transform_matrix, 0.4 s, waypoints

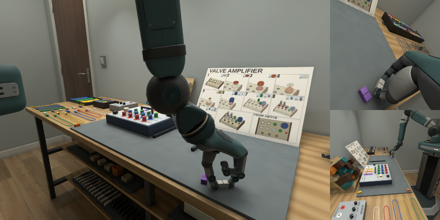R 249 -449 24, 8 -2 -100, 27 -96 4, 12, tips 15 28 124, 15 64 126, 7 44 69. Base. Camera -104 -406 266, 94 23 -23, 24 -97 -1
matrix: 0.961 0.266 0.079 0.249 0.268 -0.963 -0.015 -0.449 0.072 0.036 -0.997 0.024; gripper: 0.012; thumb: 0.015 0.028 0.124; index: 0.015 0.064 0.126; middle: 0.007 0.044 0.069
base: 0.000 0.000 0.000

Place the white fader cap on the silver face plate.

matrix: 0.960 0.268 0.079 0.249 0.270 -0.963 -0.016 -0.449 0.072 0.037 -0.997 0.023; gripper: 0.020; thumb: 0.015 0.021 0.125; index: 0.015 0.067 0.126
